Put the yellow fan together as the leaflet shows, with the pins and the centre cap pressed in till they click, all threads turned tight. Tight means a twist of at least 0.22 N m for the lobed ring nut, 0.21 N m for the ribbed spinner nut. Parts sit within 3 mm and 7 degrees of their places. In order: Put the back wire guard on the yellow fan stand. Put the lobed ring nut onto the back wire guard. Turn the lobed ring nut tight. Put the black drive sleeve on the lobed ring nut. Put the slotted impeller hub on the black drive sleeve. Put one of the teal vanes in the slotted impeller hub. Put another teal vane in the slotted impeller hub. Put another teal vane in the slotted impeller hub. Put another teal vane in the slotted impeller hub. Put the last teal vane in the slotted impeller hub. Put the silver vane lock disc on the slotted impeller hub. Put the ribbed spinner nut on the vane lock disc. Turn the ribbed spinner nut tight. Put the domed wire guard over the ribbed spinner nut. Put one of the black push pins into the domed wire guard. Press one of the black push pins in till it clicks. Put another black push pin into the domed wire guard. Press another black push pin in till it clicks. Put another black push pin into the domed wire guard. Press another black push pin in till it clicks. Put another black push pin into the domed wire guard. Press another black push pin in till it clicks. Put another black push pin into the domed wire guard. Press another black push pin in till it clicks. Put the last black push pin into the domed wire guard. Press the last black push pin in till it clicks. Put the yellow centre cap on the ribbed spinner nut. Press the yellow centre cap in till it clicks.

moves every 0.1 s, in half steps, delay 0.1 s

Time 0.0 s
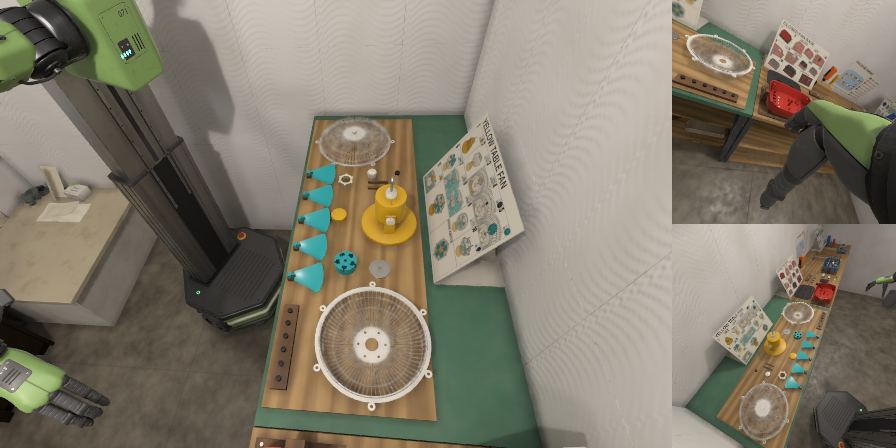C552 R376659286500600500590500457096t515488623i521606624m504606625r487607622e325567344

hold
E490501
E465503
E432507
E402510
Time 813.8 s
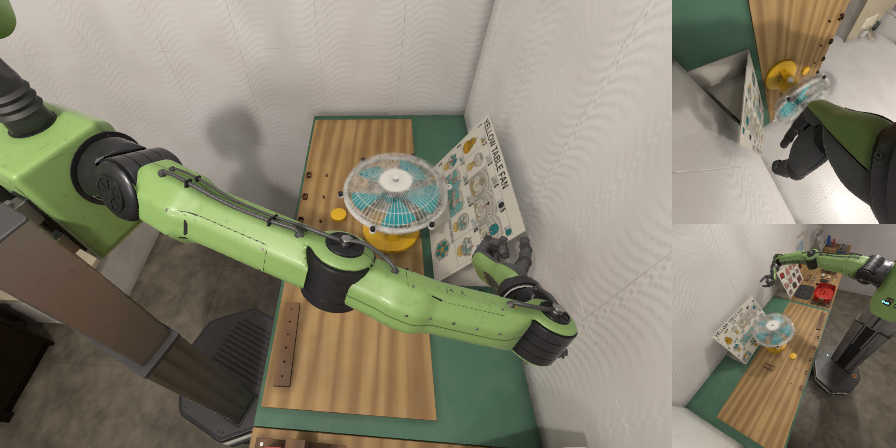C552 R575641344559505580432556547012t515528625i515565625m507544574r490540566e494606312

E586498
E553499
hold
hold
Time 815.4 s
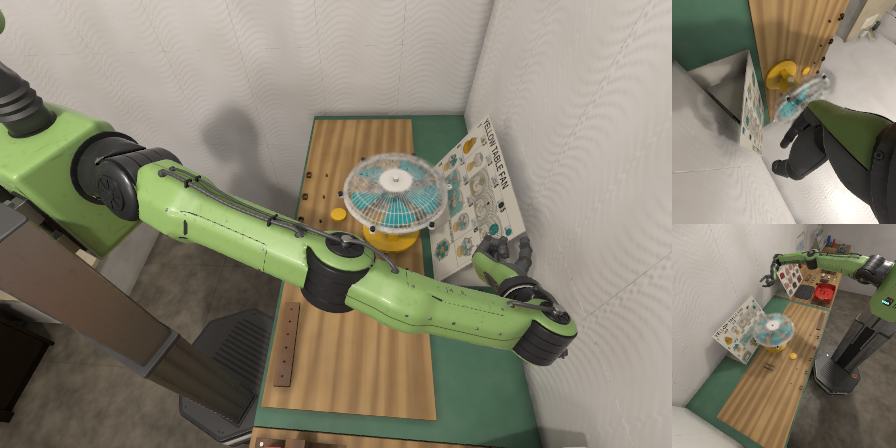C552 R575641344559505580432556547012t515528625i515565625m507544574r490540566e494606312

E350495
E336494
E325494
E319493
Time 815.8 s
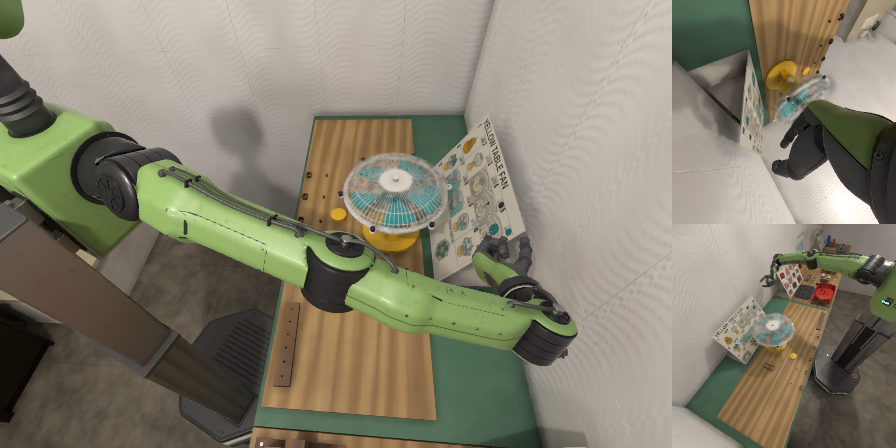C552 R575641344559505580432556547012t515528625i515565625m507544574r490540566e494606312

E316493
E316493
E321494
E329494
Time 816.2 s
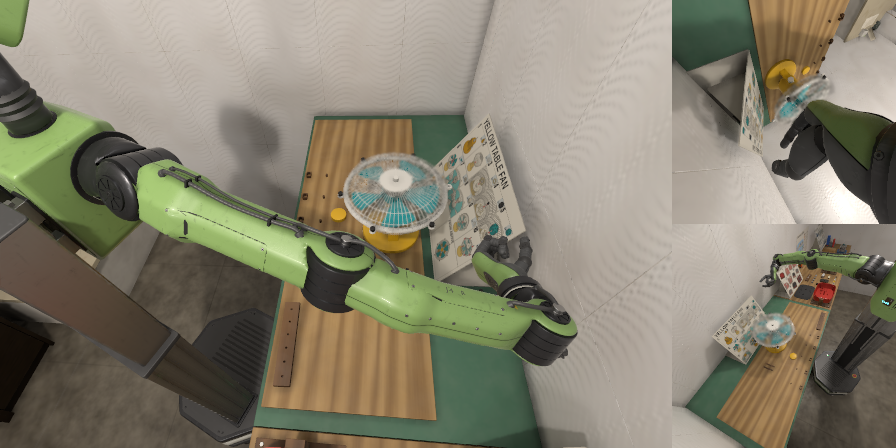C552 R575641344559505580432556547012t515528625i515565625m507544574r490540566e494606312

E341495
E356495
E374496
E395496
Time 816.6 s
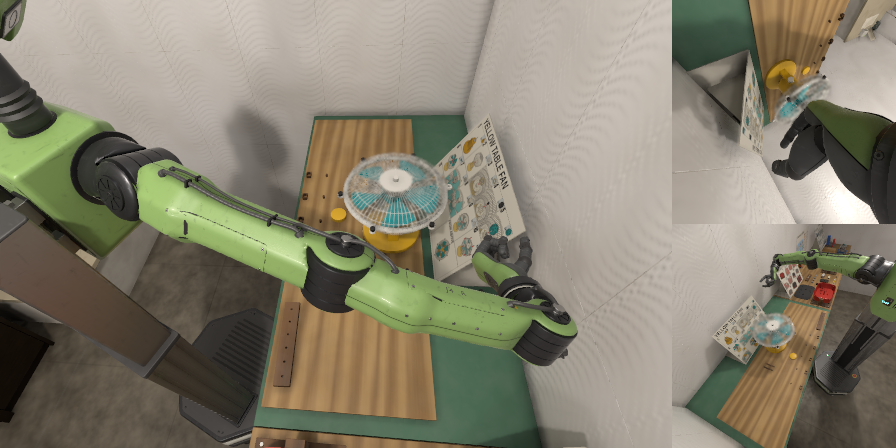C552 R575641344559505580432556547012t515528625i515565625m507544574r490540566e494606312

E418497
E443498
E467499
hold
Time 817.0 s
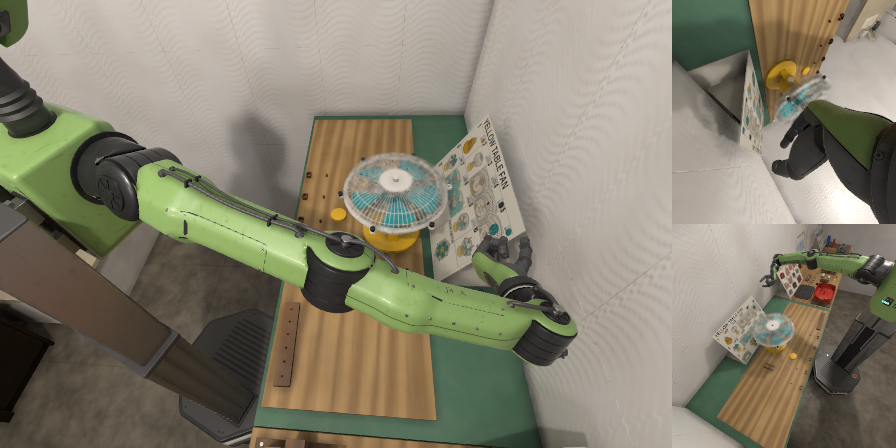C552 R575641344559505580432556547012t515528625i515565625m507544574r490540566e494606312

hold
hold
hold
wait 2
R503500492497504503500
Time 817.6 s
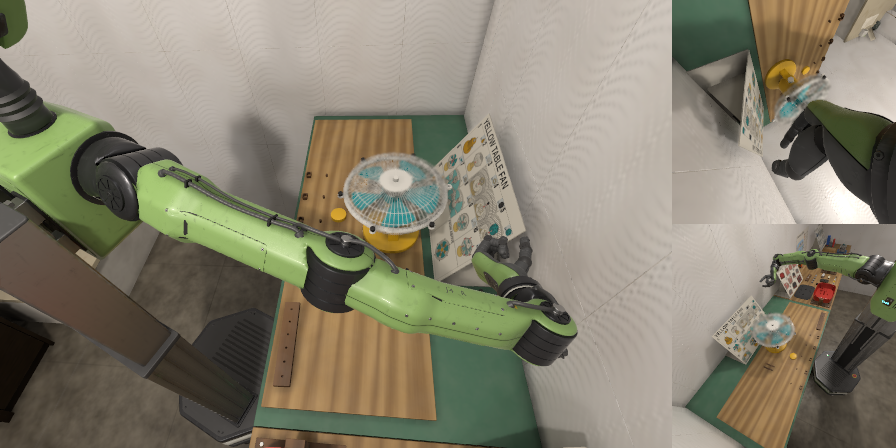C552 R575641344559505580432556547012t515528625i515565625m507544574r490540566e494606312

R509502484494510507500
R514502471492516512500
R517502461489522517500
R519502456488526520500
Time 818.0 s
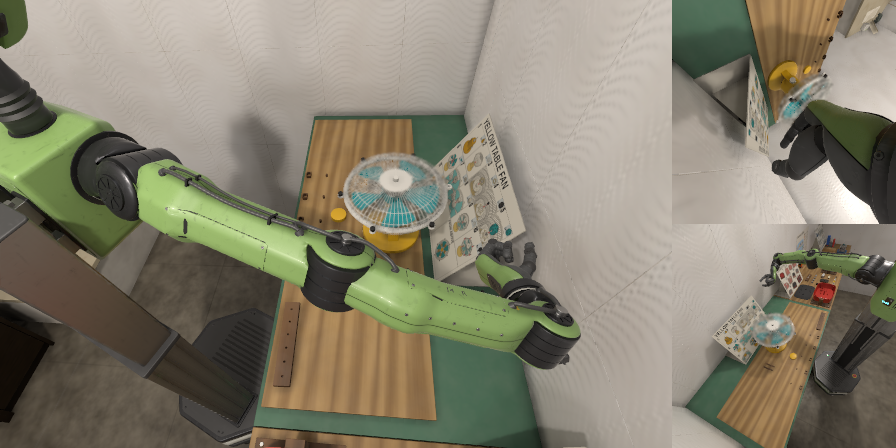C552 R576642342563510577432555549012t515528625i515565625m507544574r490540566e494605312

R521502453488528518500
R522502451489530517500
R520502452491530516500
R520502452491532516500
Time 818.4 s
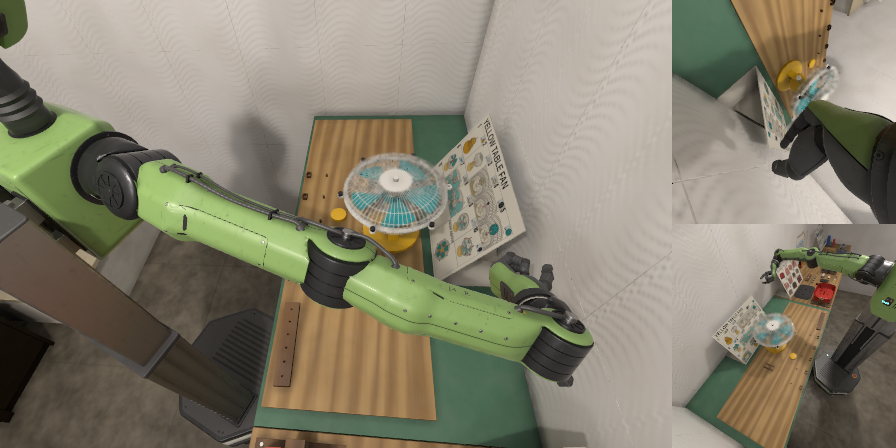C552 R581643330575527560436550558012t515528625i515565625m507544574r490540566e495604312

R520502452491532514500
R518502452492532514500
R518500452492534514500
R518500452494534511500
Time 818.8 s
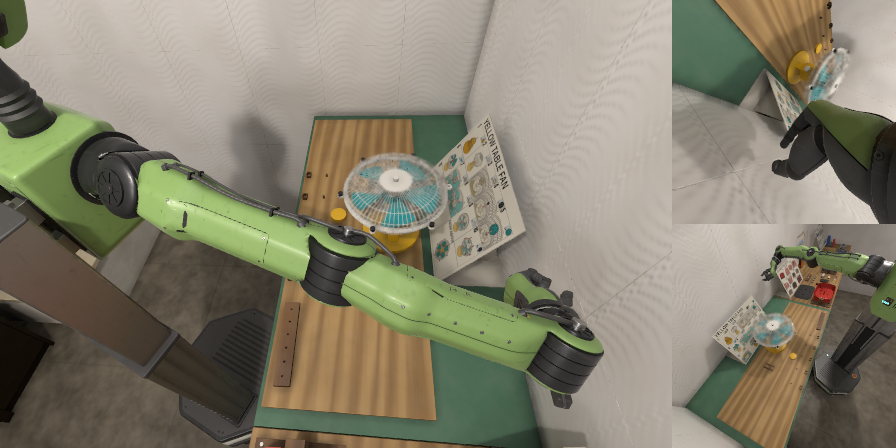C552 R586644319583539540445547569012t515528625i515565625m507544574r490540566e495603312

R518500452495534508500
R517502450495534508500
R515500449495536508500
R515498449497536508500
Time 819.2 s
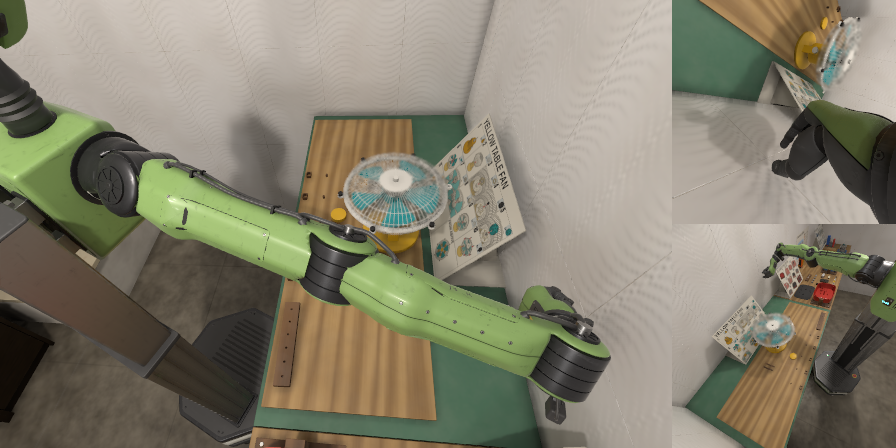C552 R590644309587546519458546578012t515528625i515565625m507544574r490540566e495602312

R514498452498536505500
R513500450499536503500
R513500450498536501500
R512500448500536500500
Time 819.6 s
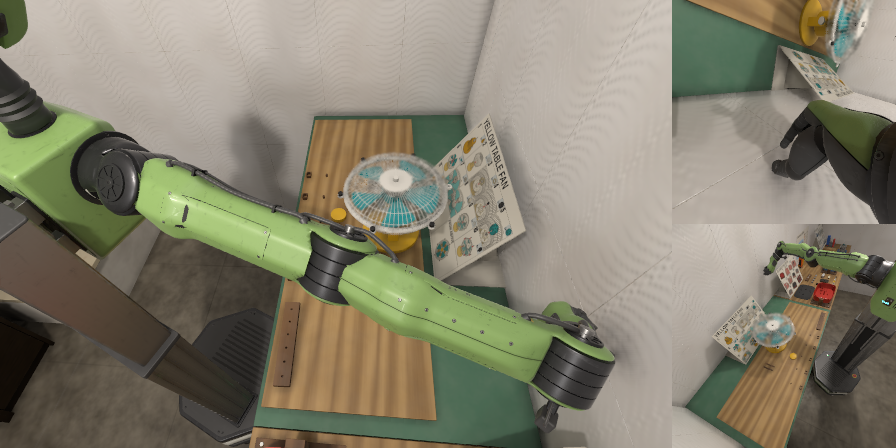C552 R593645296586551492481546586011t515528625i515565625m507544574r490540566e495602312

R512500448501536497500
R513504446501536497500t498493501
R513504446501536497500t497490502
R518504442502538493500t497491502
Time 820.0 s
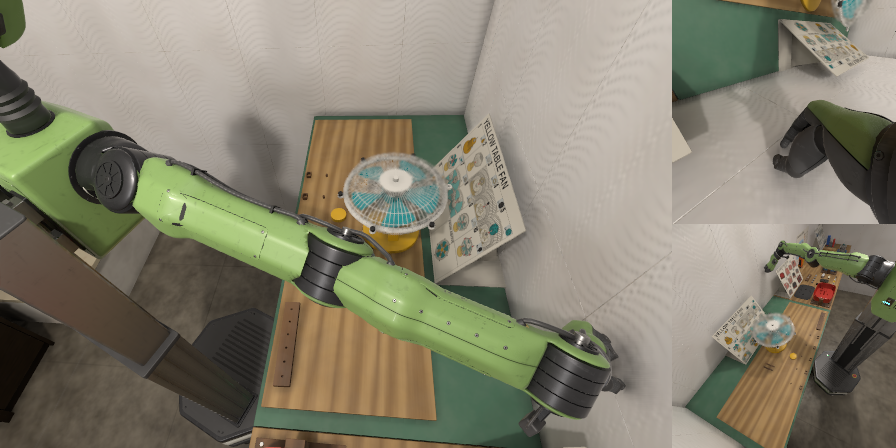C552 R594644286582551473501546589004t517536623i515566625m507544574r490540566e494603311

R524510439505538490500t499498500i499492499
R526512434506540487500t500501500i499489499
R530514433506540487500i498486498
R531516430507542484500i498487498
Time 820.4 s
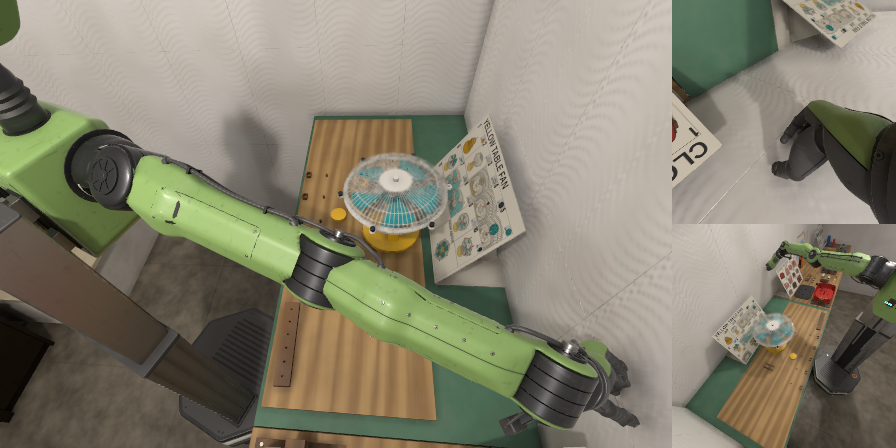C552 R592643275574550455525541588017t515526625i518572626m507544574r490540566e493605309

R528516433509540484500t500501500i497495500
R517512444509536484500i496507503
R512512508498492507500i495510504
Ri495513504r501501502
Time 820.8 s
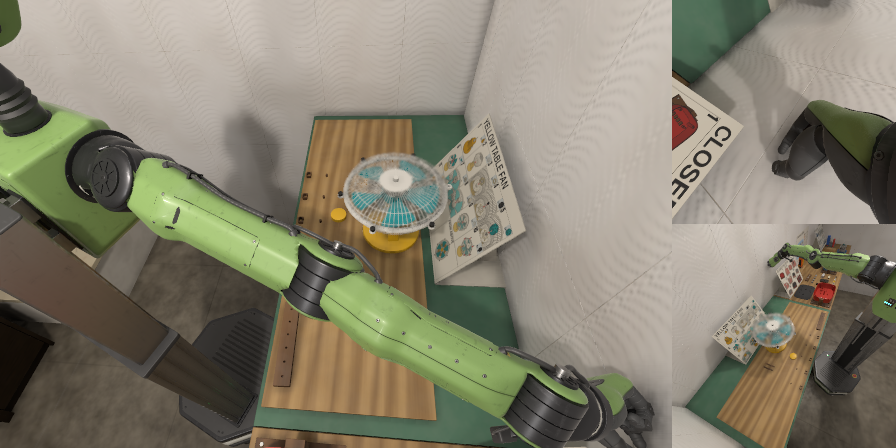C552 R593644264567547443547533582006t515527625i517553622m507544574r490540565e492607307

Ri495516504
Ri494522505
R512506508i493524505r500501502
R513506510i493526505
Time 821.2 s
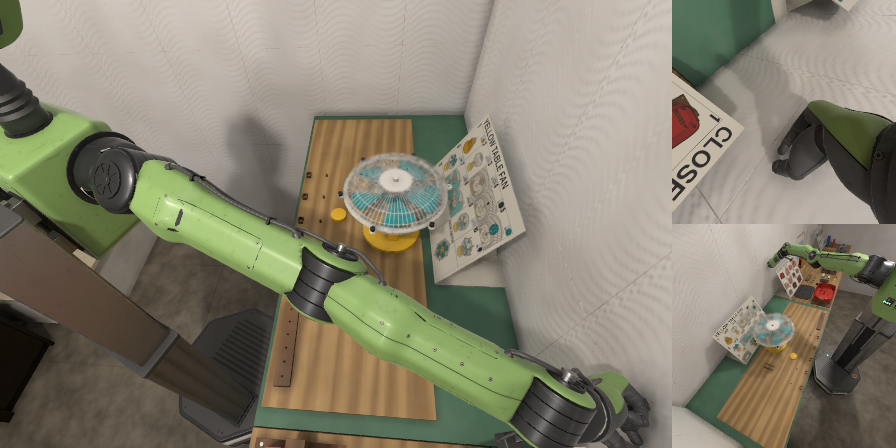C552 R593645265569548446541535584005t515528625i517552622m507544574r490540566e492606308

Rt500501500i493527505
R516510524501496504500t501500500i492531504
R516516541505492507500i492533504
R518520562506486510500i492535503
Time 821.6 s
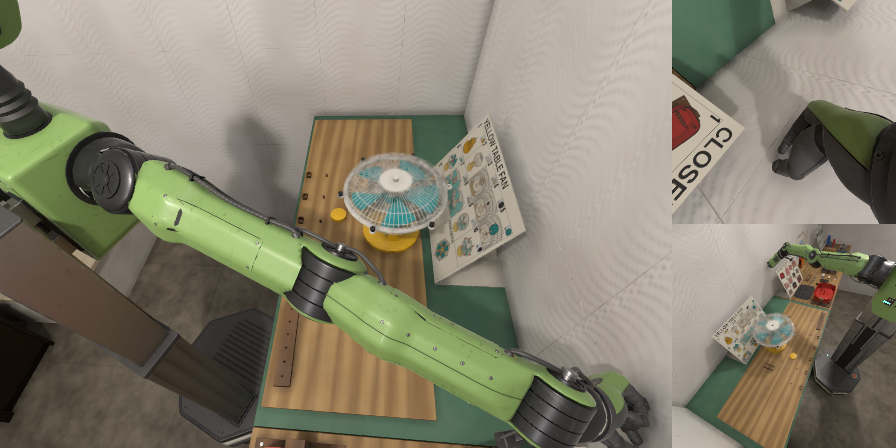C552 R593645266569549447540535585005t515529625i517553623m507544574r490540567e492606308

R517522577507480512500i492537503r499500500
R514522587510476513500i491539502r500500499
R511524590510476515500t499500500i491539502
R506524588510476515500
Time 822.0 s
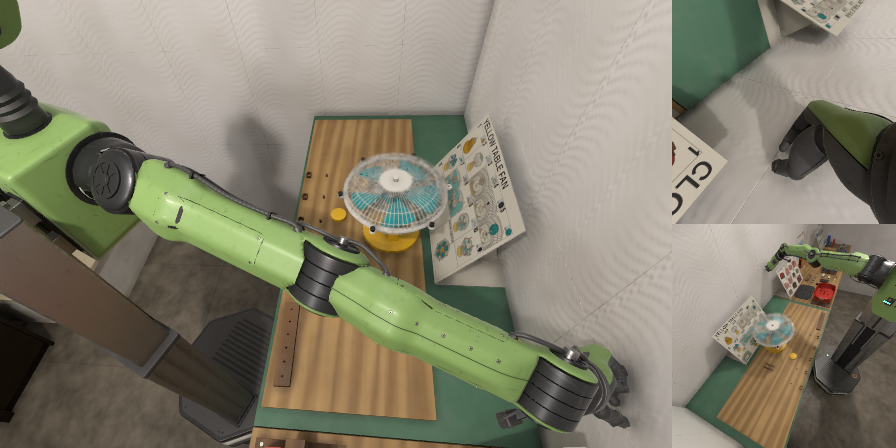C552 R593649279570558458527533591009t516528625i516560624m507544575r490541567e493604310

R504522587510476515500i493530499
R499520586508478516500i495519498
R487518584509478518500i497499499
R475510574510476515500i502477501
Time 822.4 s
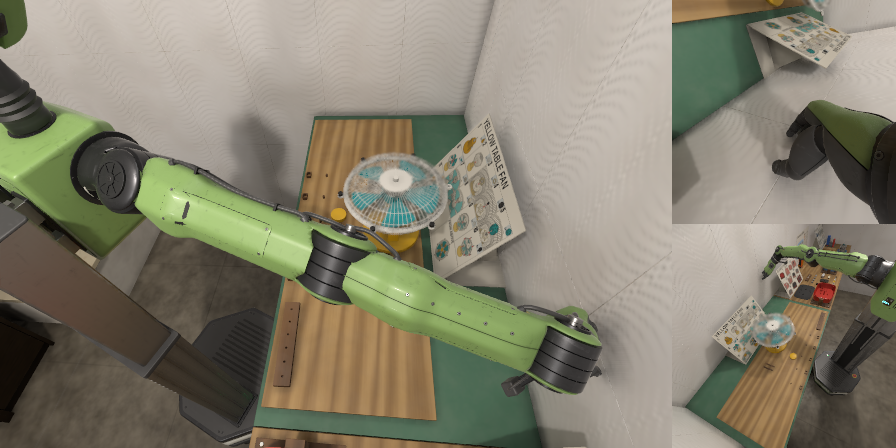C552 R593653295569567472510529595025t515528625i511593626m507544575r490541566e495602313

R469508570510476515500i503473500
R466504562509478518500i503479499
R463502555509478522500i502490499
R456496547508478525500
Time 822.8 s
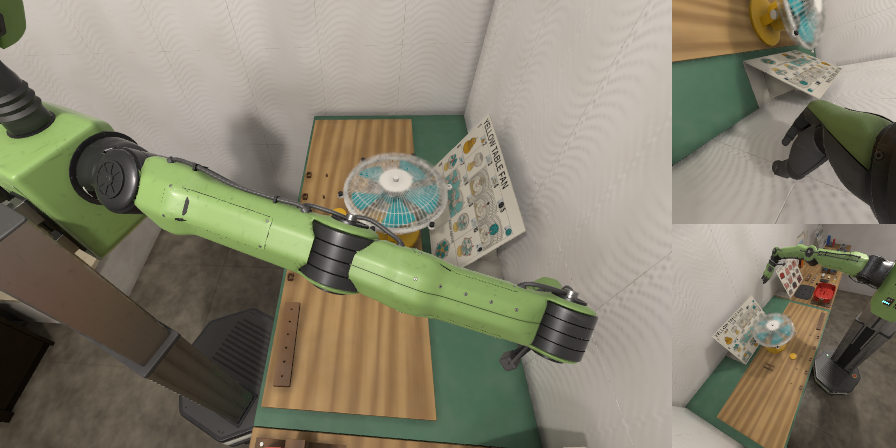C552 R587656312562578490489522597013t515528625i514569626m507544574r490541566e496600315

R449490541506478526500i500498500
R446484538506478528500
R442484533506478528500
R444484528505478528500
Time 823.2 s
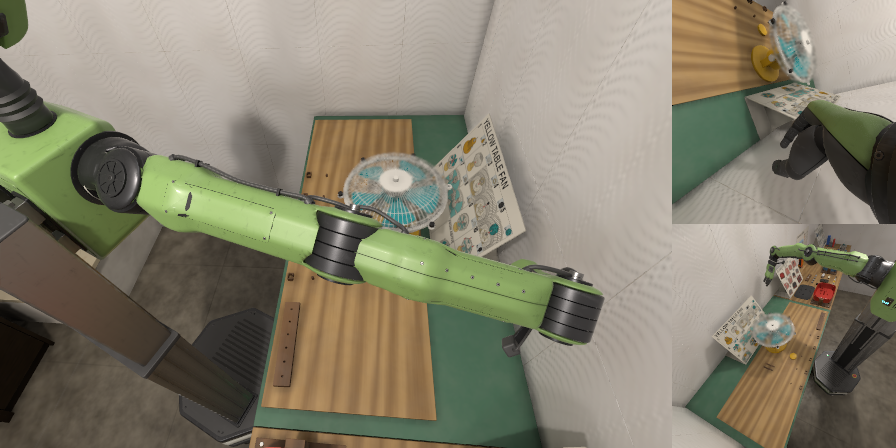C552 R577655322547588502470514594011t515528625i515566626m507544574r490541566e497598317

R449484524504482526500
R460486518503486520500
R470490512501490514500
R483492507501494508500
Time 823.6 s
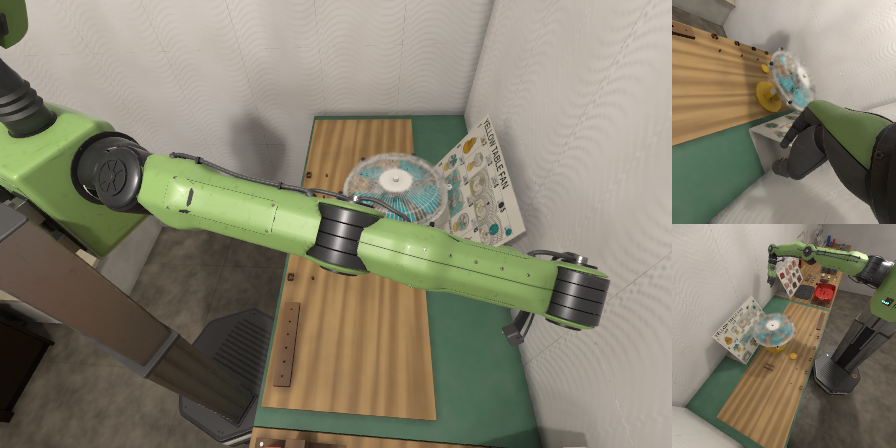C552 R566652327529595510456504590011t515528625i515566625m507544574r490541566e498596319

R493496503
hold
hold
hold
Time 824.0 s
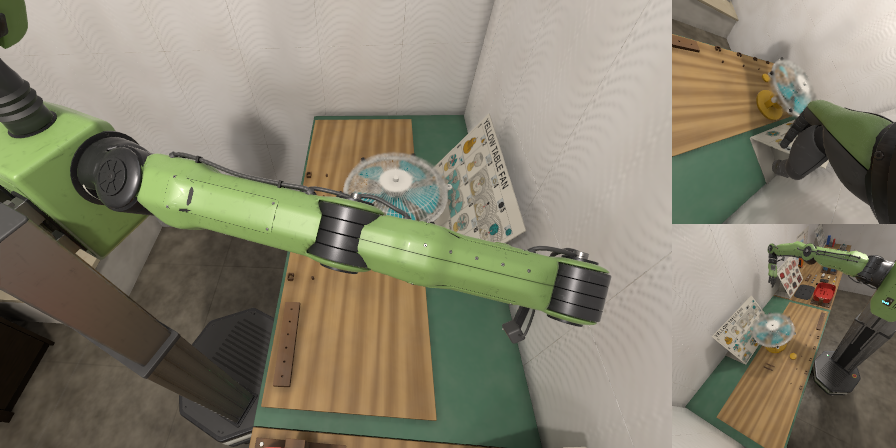C552 R564651328525596511453502588011t515528625i515566625m507544574r490541566e498596320

hold
B500500502
B500500509
B500500523
R500500504 B500500538
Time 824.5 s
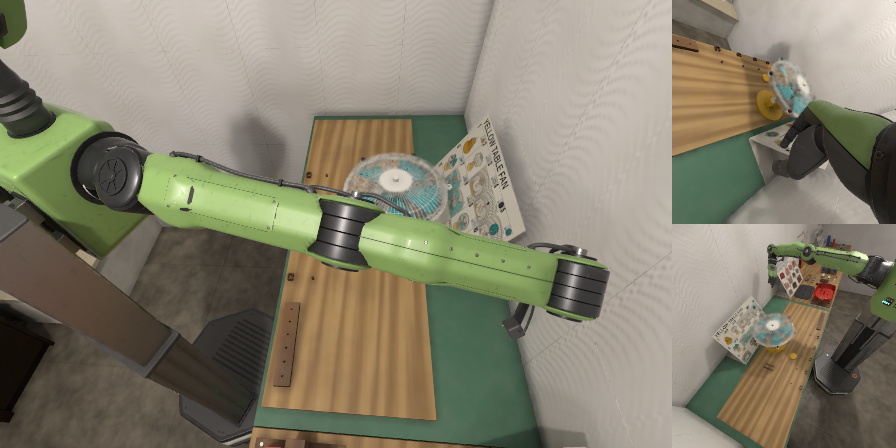C552 R564651331525596512452502588011t515528625i515566625m507544574r490541566e499596321

B500500551
R501498508 B500500561
B500500569
B500500574
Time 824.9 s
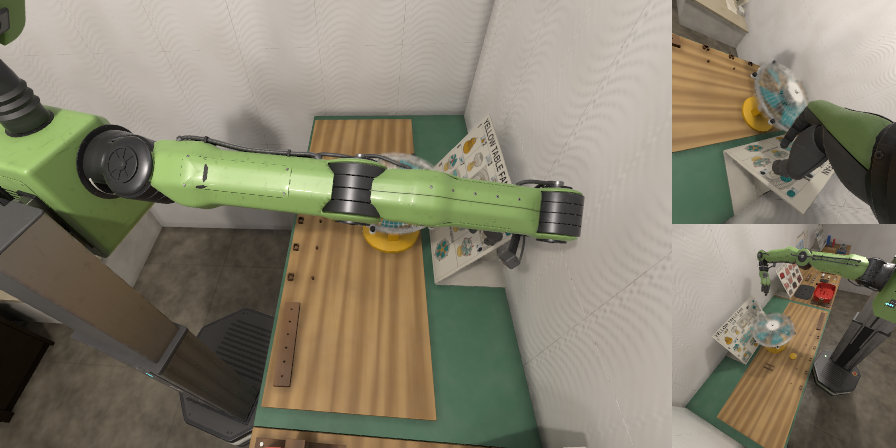C552 R565651357523596515441502581011t515528625i515566625m507544574r490541566e502596339

R498500500 B500500575
B500500574
B500500571
B500500563
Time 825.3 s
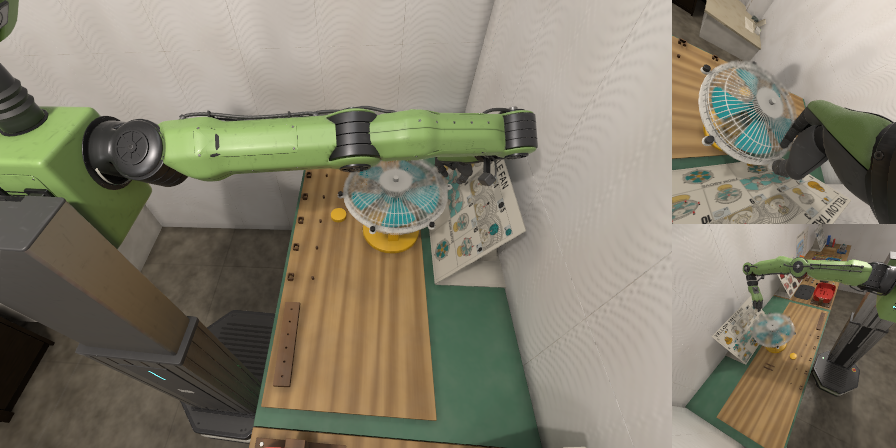C552 R558651404519596520423502563011t515528625i515566625m507544574r490541566e501596368

B500500553
B500500541
R501500496 B500500528
R501500496 B500500514
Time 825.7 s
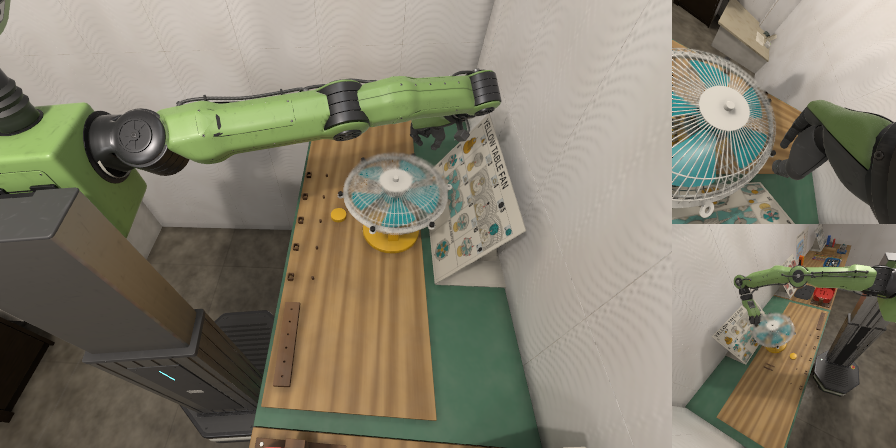C552 R549651430516596522415502552011t515528625i515566625m507544574r490541566e497596389

R501500494 B503500503
R501498494 B509500498
B517500496
B525500496
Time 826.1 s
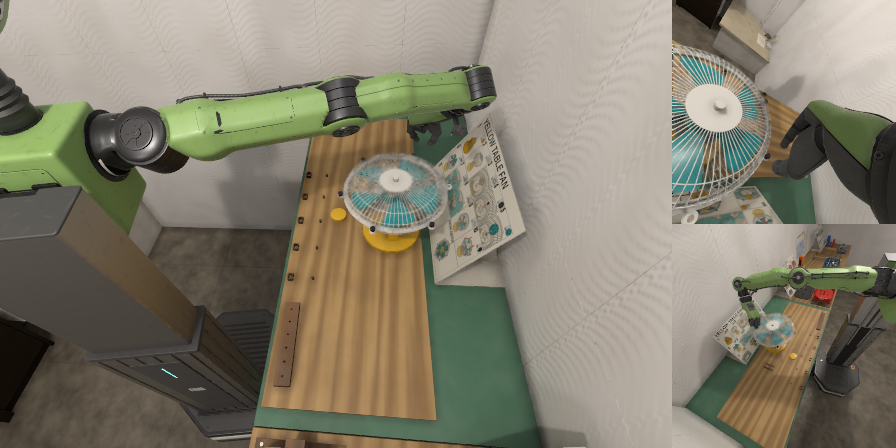C552 R548651434516596523414502550011t515528625i515566625m507544574r490541566e496596393

B533500495
B541500494
B547500492
B553499491
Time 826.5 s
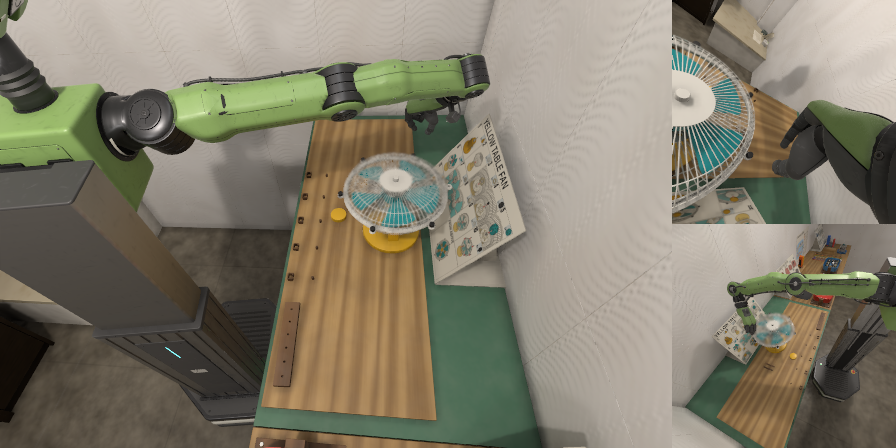C552 R548651447516596523414502552011t515528625i515566625m507544574r490541566e496596405

B559499490
B563499491
B567500492
B569500491
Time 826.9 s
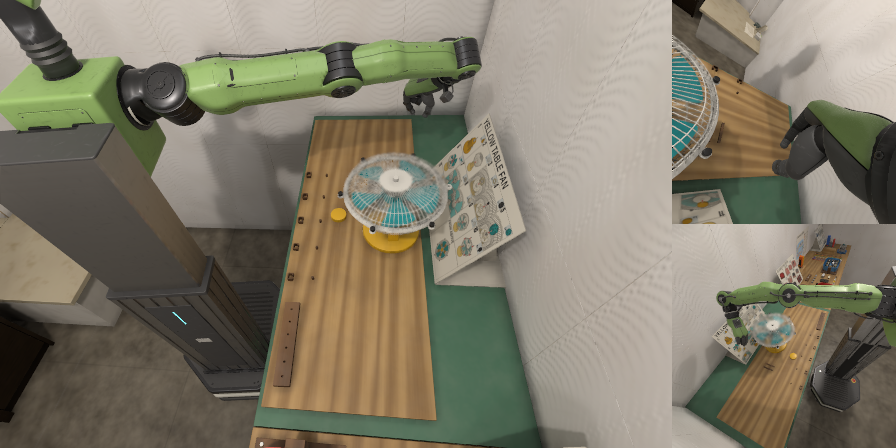C552 R549651467517596522416502554011t515528625i515566625m507544574r490541566e496596425

B572499489
B572499487
B572499489
B572499491
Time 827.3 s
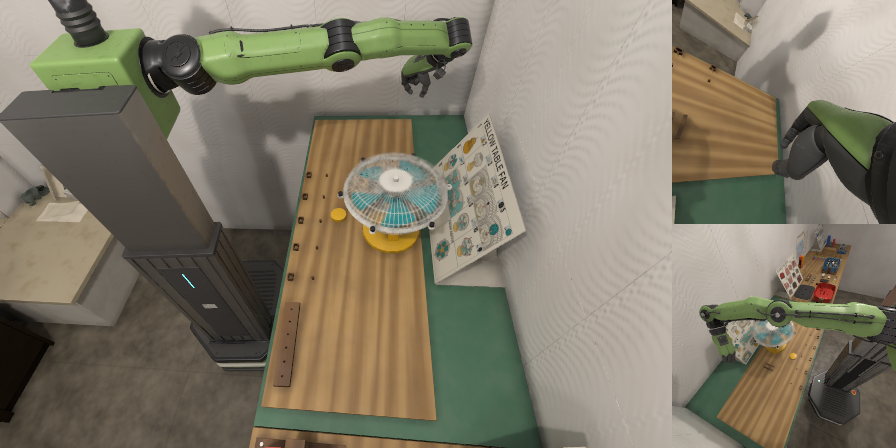C552 R550651492517596522418502557011t515528625i515566625m507544574r490541566e496596452

B570499490
B566499491
B562500492
B558500493
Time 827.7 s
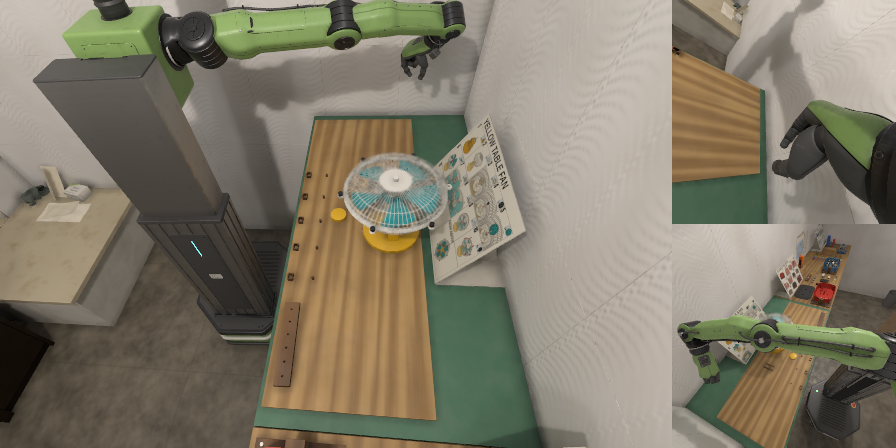C552 R553651517518596521419502559011t515528625i515566625m507544574r490541566e497596478

B553500491
B546499491
B539500494
B532500496
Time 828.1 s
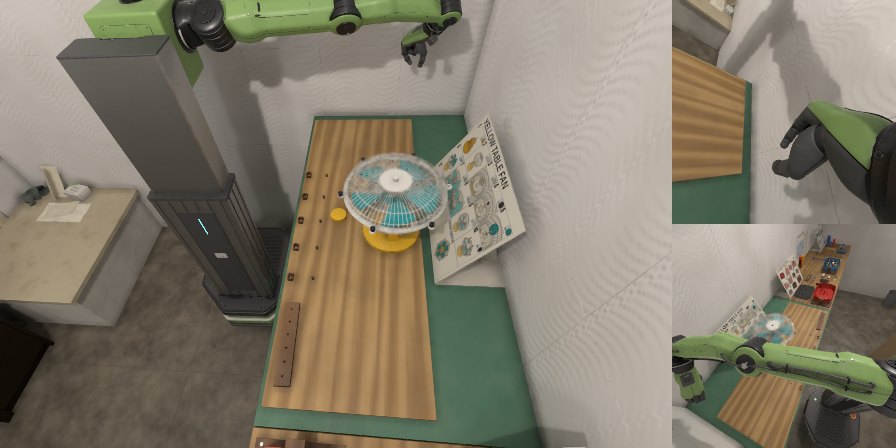C552 R555651534519596521421502561011t515528625i515566625m507544574r490541566e499596498

B525500497
B517500497
B508500499
hold
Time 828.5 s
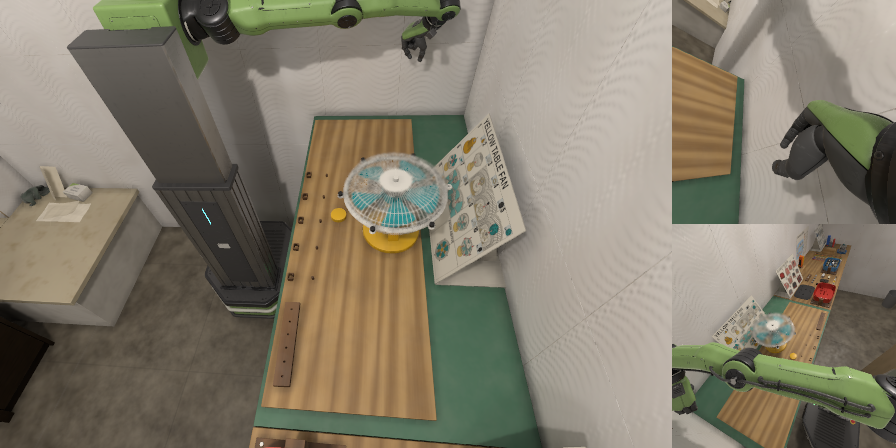C552 R556651543519596520421502562011t515528625i515566625m507544574r490541566e499596508

hold
hold
hold
hold
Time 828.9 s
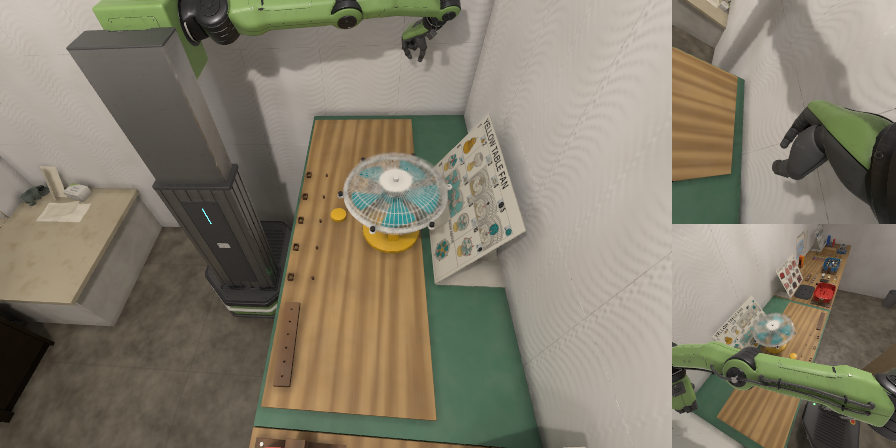C552 R556651542519596521421502562011t515528625i515566625m507544574r490541566e499596508

hold
hold
R500500498
R506504498504498494500
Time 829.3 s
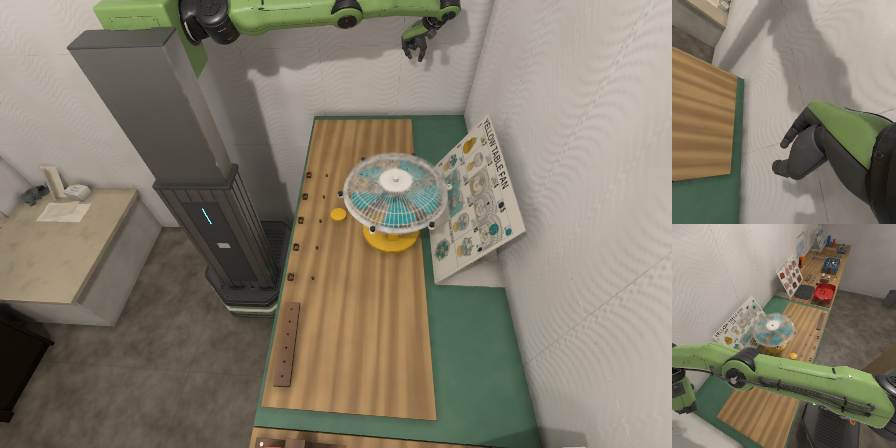C552 R556651542519596521421502562011t515528625i515566625m507544574r490541566e499596508

R514512497507498488500
R528522493511502483500
R541530490515506477500
R547532490517514477500
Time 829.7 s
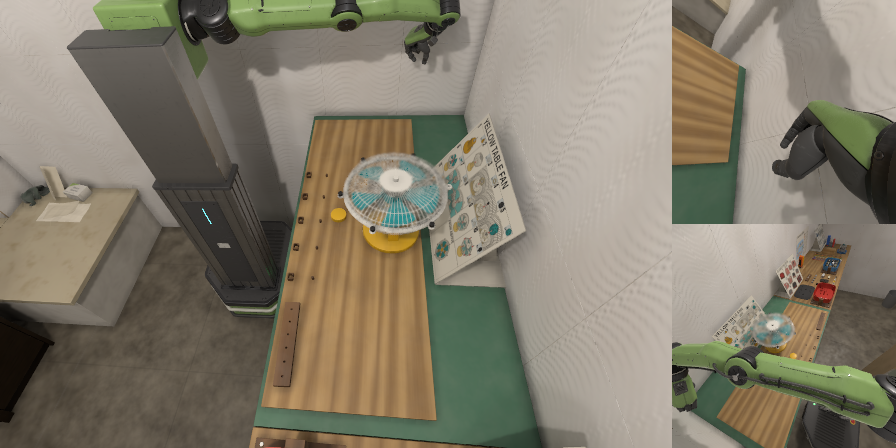C552 R561654541528592526422506562011t515528625i515566625m507544574r490541566e500597506

R548530492515524481500
R548526494513530485500
R544524494513532489500
R540522494512532491500
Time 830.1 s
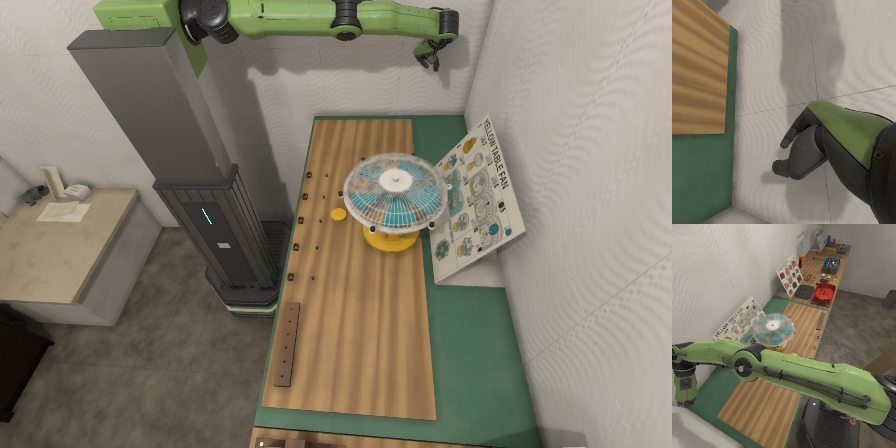C552 R572660540545585529435508576011t515528625i515566625m507544574r490541566e500601501

R538522494512532493500
R536522492512534495500
R534522494512534499500
R532522494512534499500
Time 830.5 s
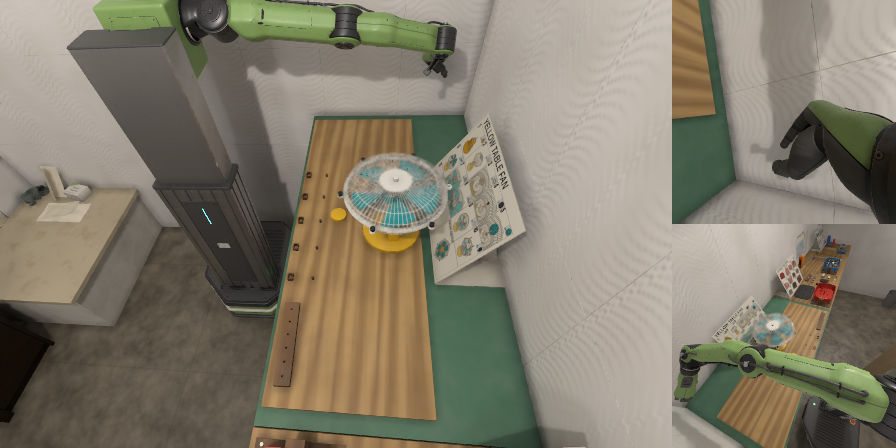C552 R580665538554580525456502590011t515528625i515566625m507544574r490541566e499605497

R530522494512534499500
R528524491512534501500
R526524491512534501500
R524524491514534501500
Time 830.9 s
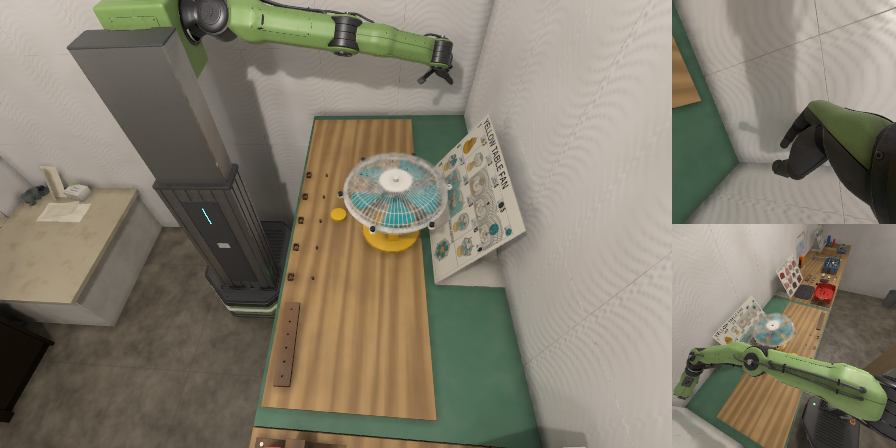C552 R587670536559579517480494598011t515528625i515566625m507544574r490541566e498609495

R522524491514532501500
R520526491512532503500
R518528493512532503500
R516528493514532503500
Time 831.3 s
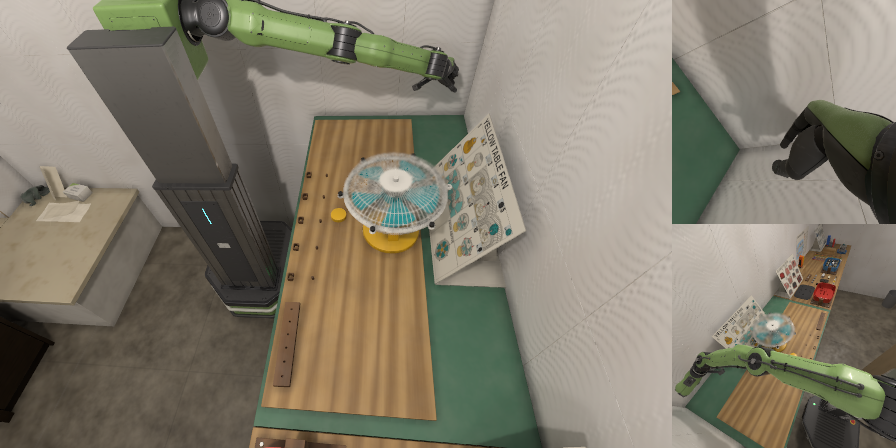C552 R591676534561578510504484599011t515528625i515566625m507544574r490541566e497614493

R514528493514534503500
R512528493514534505500
R508530492514532505500
R506530494514532505500
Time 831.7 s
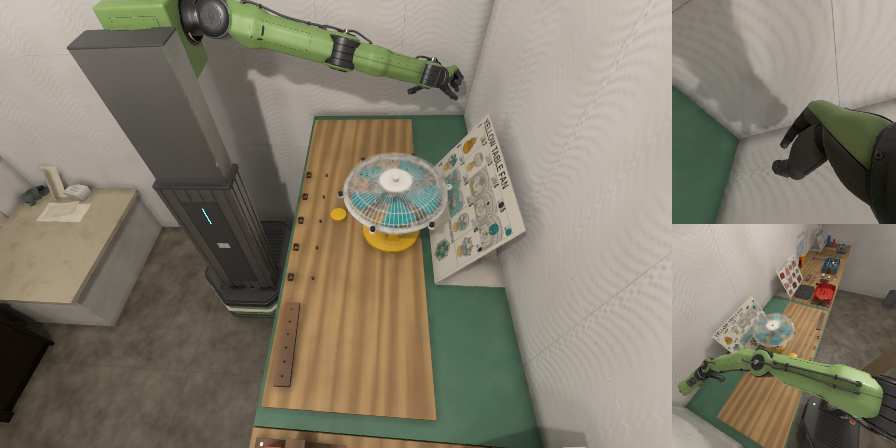C552 R594682532560580503529475592011t515528625i515566625m507544574r490541566e496619493

R504532494514532505500
R504532494514532505500
R500532496514532505500
R498532496514532505500
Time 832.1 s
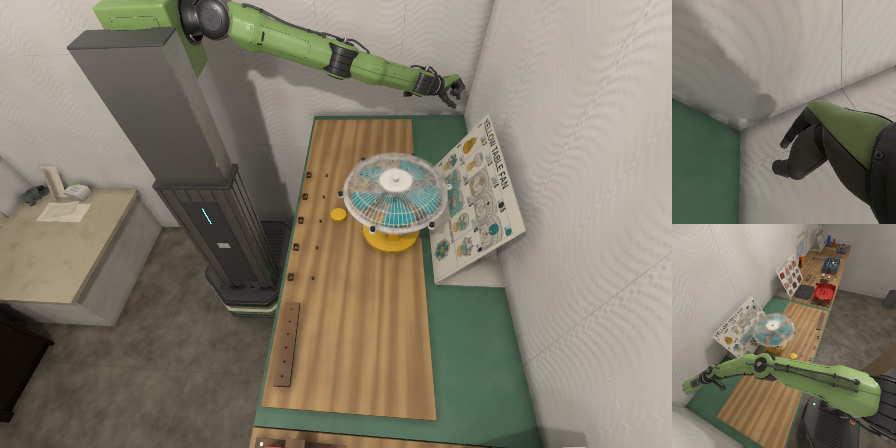C552 R595689531557582497550467580011t515528625i515566625m507544574r490541566e494625493

R496532492512534507500
R497530488512534505500
R497530484512534505500
R497528480510534504500
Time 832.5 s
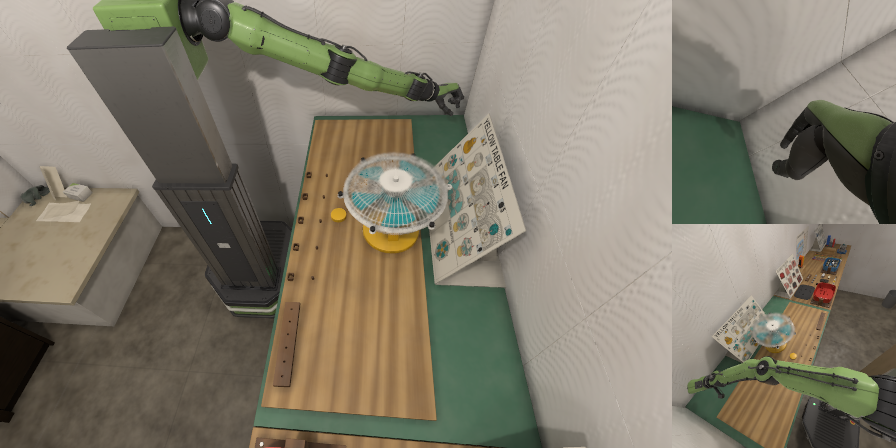C552 R595695529553584492568464564011t515528625i515566625m507544574r490541566e492630495

R495528478508534504500
R493524476508534504500
R493524472508534502500
R496518468506534502500
